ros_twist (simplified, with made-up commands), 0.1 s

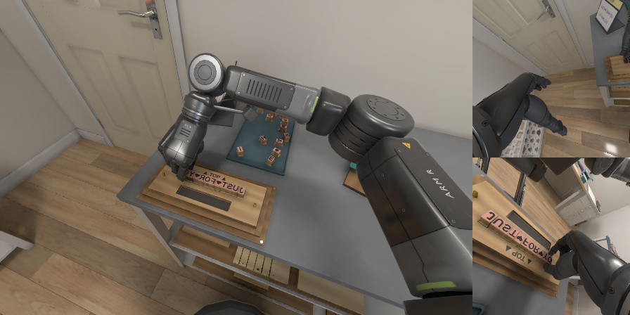R 484 31 41, 11 17 -98, -84 53 0, 7, tips 16 32 124, 16 63 125, 7 45 63, -10 43 56, -22 41 51. L 385 334 276, 0 0 -100, -100 0 0, 96, tips 15 12 123, 21 -106 124, 4 -106 125, -13 -107 122, -28 -104 102. Base. Head -12 35. Camera 198 -16 406, 64 -17 -75, -20 -98 5

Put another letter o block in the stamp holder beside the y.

right_twist: {linear: {x: 0.000, y: 0.000, z: 0.000}, angular: {x: 0.00, y: 0.00, z: 0.00}}
right_gripper: {position: 0.009}
right_thumb: {thumb_x: 0.000, thumb_y: -0.011, thumb_z: 0.001}
right_index: {index_x: -0.001, index_y: 0.012, index_z: 0.002}
right_middle: {middle_x: 0.000, middle_y: 0.000, middle_z: 0.000}
right_ring: {ring_x: 0.000, ring_y: 0.000, ring_z: 0.000}
right_little: {little_x: 0.000, little_y: 0.000, little_z: 0.000}
left_twist: {linear: {x: 0.000, y: 0.000, z: 0.000}, angular: {x: 0.00, y: 0.00, z: 0.00}}
left_gripper: {position: 0.096}
left_thumb: {thumb_x: 0.000, thumb_y: 0.000, thumb_z: 0.000}
left_index: {index_x: 0.000, index_y: 0.000, index_z: 0.000}
left_middle: {middle_x: 0.000, middle_y: 0.000, middle_z: 0.000}
left_ring: {ring_x: 0.000, ring_y: 0.000, ring_z: 0.000}
left_little: {little_x: 0.000, little_y: 0.000, little_z: 0.000}
cmd_vel: {linear: {x: 0.000, y: 0.000}, angular: {z: 0.00}}
head: {pan: 0.00, tilt: 0.00}
